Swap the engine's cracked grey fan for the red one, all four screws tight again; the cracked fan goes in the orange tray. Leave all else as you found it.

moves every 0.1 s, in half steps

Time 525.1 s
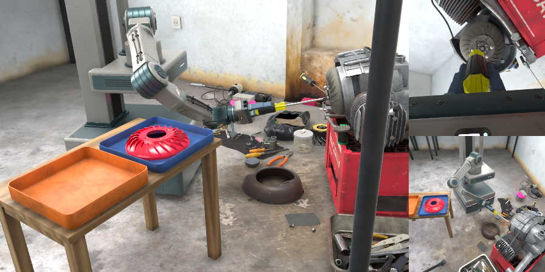C524 R555642632597482484524577559031e449596593

R504496505
hold
R506498499
R506500495
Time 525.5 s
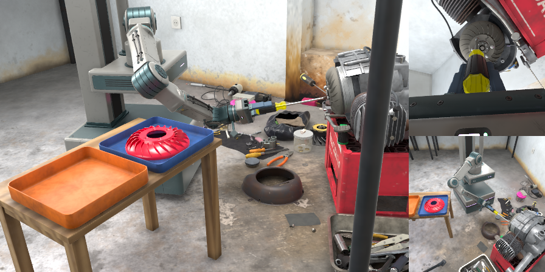C524 R556641632597481485524577559031e450596593

hold
hold
hold
R504500501457508507500
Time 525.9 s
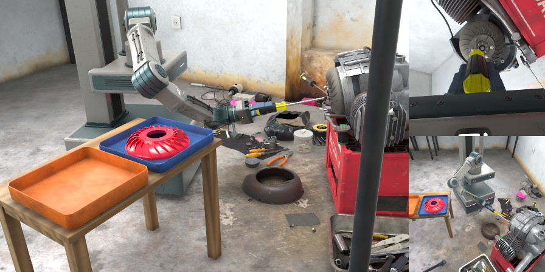C524 R556642632597481485524578558031e450596593

R504502501413518514500
R504504501388522517500
R504504498388522517500
R504504495387522518500e542470502
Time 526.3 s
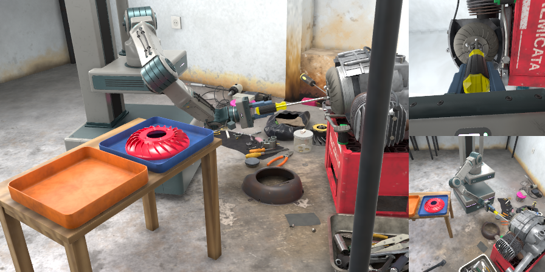C524 R556642633597481485517598487031e457592593

R504502495385522517500
R504502495385522517500
R504502495385524517500
R503500492387522516500
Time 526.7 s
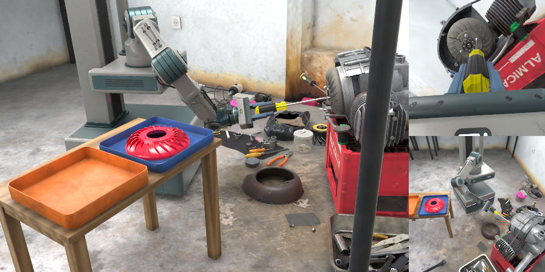C524 R556643632597481486500560420031e466586594

R502500491387522516500
R502498491387524516500
R503496492387524516500
R502496491387524516500
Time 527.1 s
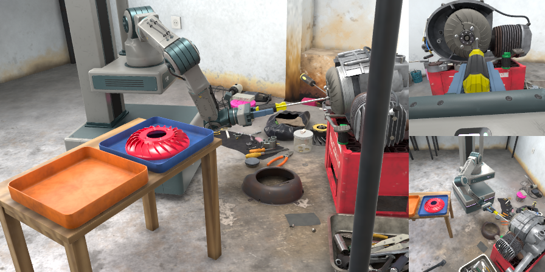C524 R556643631597482486483486402031e477579597

R501494493387524516500
R502494494387522516500
R502494494392522515500
R502494494429514510500
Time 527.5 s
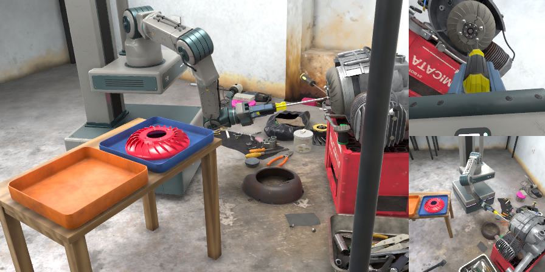C524 R556643630597482486477423441031e488573603

R501496496469506504500e511492506
R494498498e488508493
R486502502507500498500e466522481
R488500503547492491500e443528469
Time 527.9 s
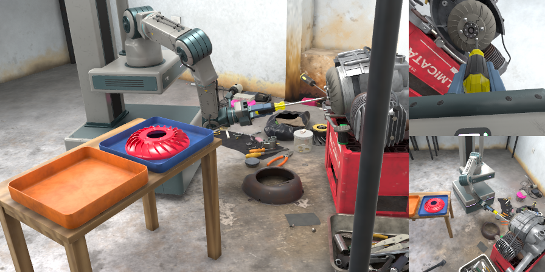C524 R554642630597482485476422442031e487573602

R495500504592484486500e433534466
R501496506619478481500
R501496506624476480500
R501498506624474480500
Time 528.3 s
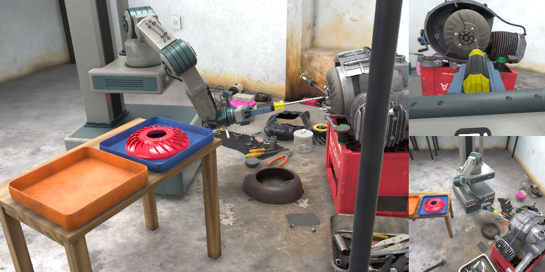C524 R554642631597481484483491402031e474580596

R501498506623474482500e458518485
R501496506623474482500
R501496506623476482500
R500498503626476481500
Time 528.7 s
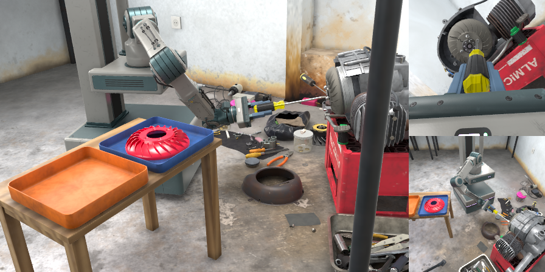C524 R554642632597481485502570429031e465585594

R500498503626476481500
R499498502624474480500
R499498502624476480500
R500498500624476480500
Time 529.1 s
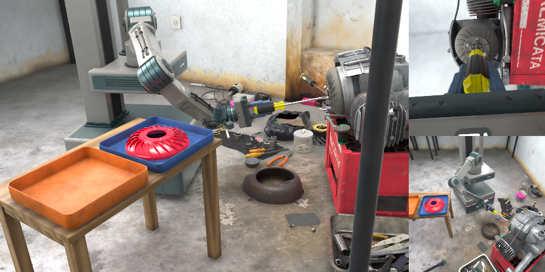C524 R554642633597482485520598510031e455592592

R500498500618476482500
R504500498584482487500
R507498498546490493500
R506500499518496496500
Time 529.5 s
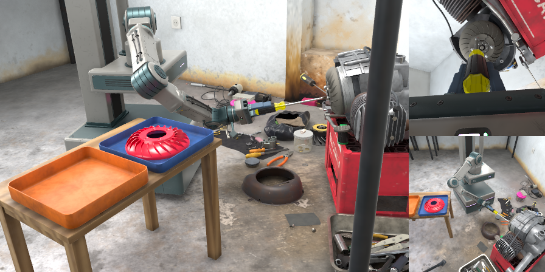C524 R555642632597481485524578558031e449597593

R502500497e493504499
R504500495
R502500494
R502500494499502502500
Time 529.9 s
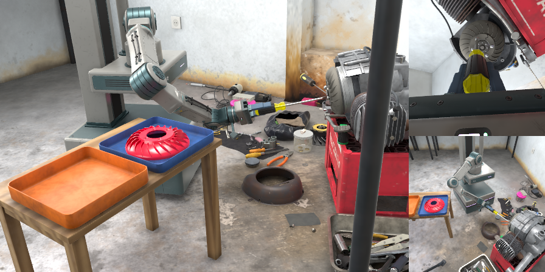C524 R555642632597481486524577559031e448597593

R502500494
R502500494
hold
R504498498
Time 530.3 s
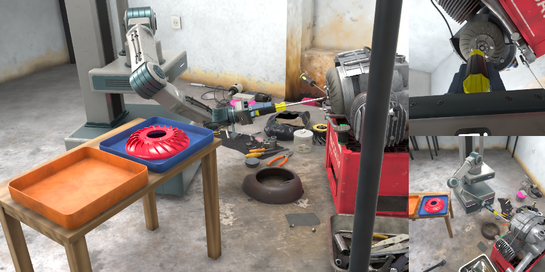C524 R555642631597481487523577559031e448596593

R508498503
hold
R504498501
hold
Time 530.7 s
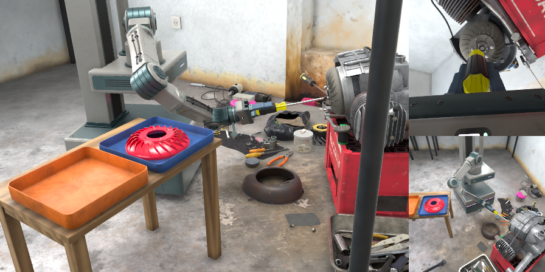C524 R556642632597481486524577559031e448597593

hold
hold
R504500501457510507500
R504502501415518512500
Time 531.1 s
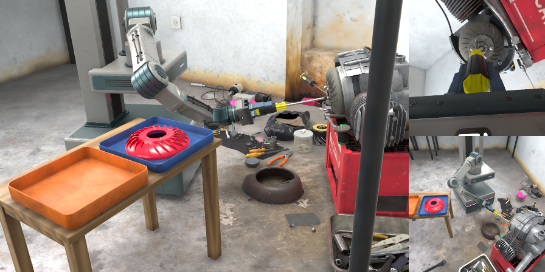C524 R556642632597481486523587543031e449596593

R504504501391522517500
R504502498388522517500
R504502498385524517500
R504502498385524517500
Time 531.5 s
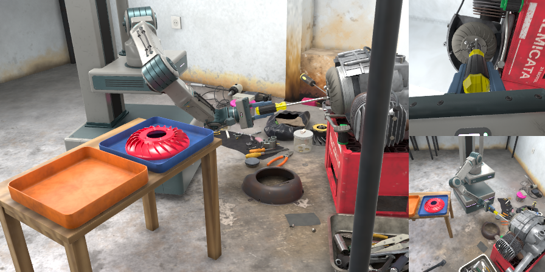C524 R556643632597481486513593467031e458591593

R504502495385524517500
R503502492387522516500
R503500492387522516500
R502500494387524516500
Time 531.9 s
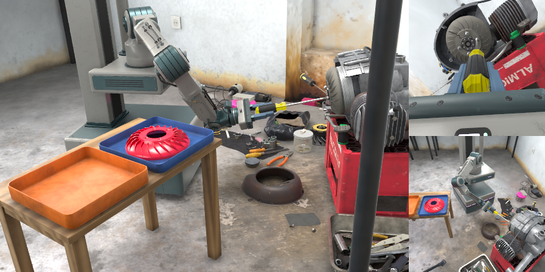C524 R556643631597481486496543410031e468584594

R502498494387524516500
R502498494387524516500
R502496494387524516500
R502494494387524516500e550468521
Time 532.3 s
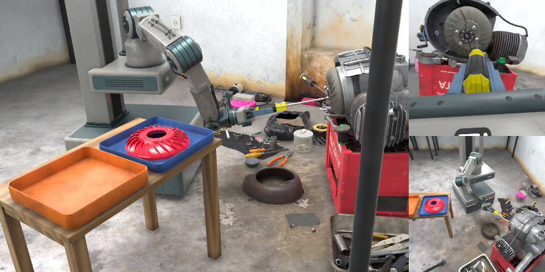C524 R556643631597481486480466408031e479578598

R502494494388522517500
R501494496395522515500
R502496497430514509500
R501496498
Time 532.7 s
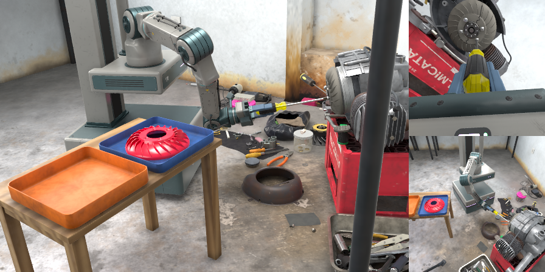C524 R555642630597482486477419446031e488573603

R494498498494502501500
R486500502507500498500
R488502503547492491500
R495500504595484485500
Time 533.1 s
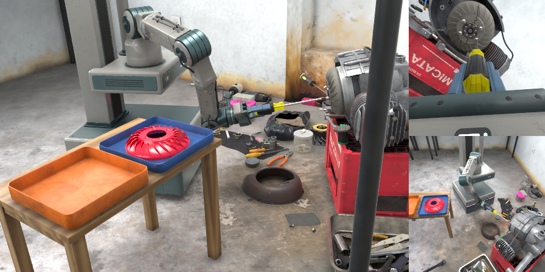C524 R554643630597481485476433430031e486574602

R500498503620478482500
R500496503623476482500e435528470
R500496503623474482500
R500498503624474480500
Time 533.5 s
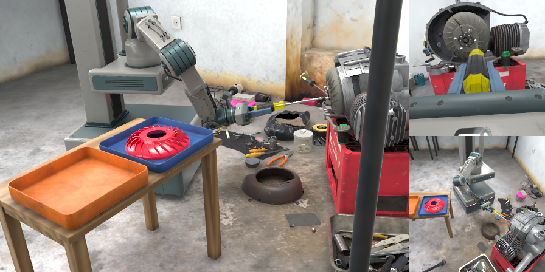C524 R554642631597481485488513402031e473580596

R501498506624476480500
R502498504624476480500
R500496503624474480500
R500498500624474480500e442534490
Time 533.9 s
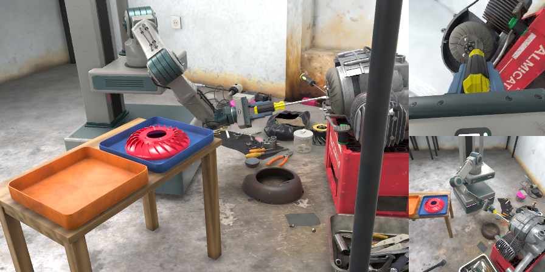C524 R554642631597481485508584446031e463586593

R499498502625474483500
R499498502625476483500
R500498500624476480500
R500500500619478481500
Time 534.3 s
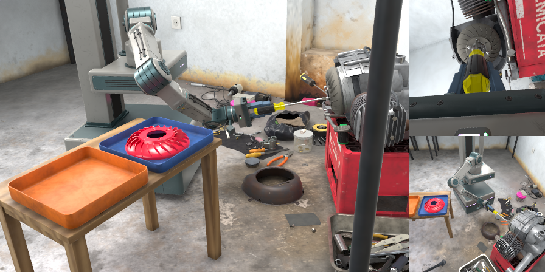C524 R554642631597481485523592531031e452593592

R504500498584484487500
R506498499546490493500
R504498501518496496500
R503498502506498499500
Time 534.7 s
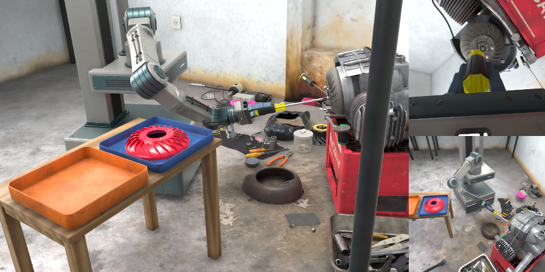C524 R555642631597481485524577559031e448597593

R504496505
R504496505
hold
R504498505
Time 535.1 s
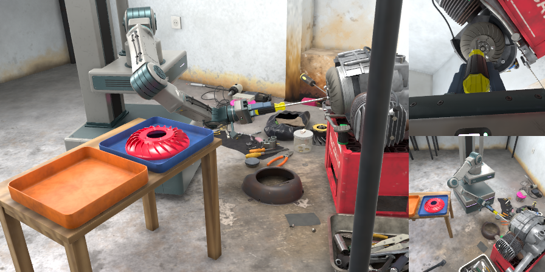C524 R555642632597482484524577559031e448597593

R504498508
hold
R506498502
R509498495
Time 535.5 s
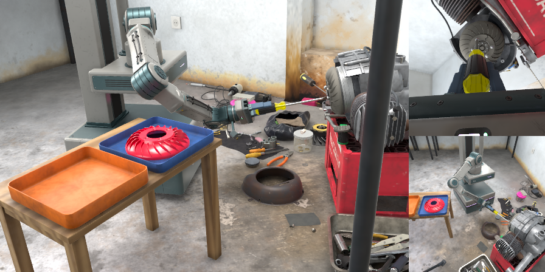C524 R555642632597481485524577559031e449597593

R506498495
hold
R504498498
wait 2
R504500501457508507500
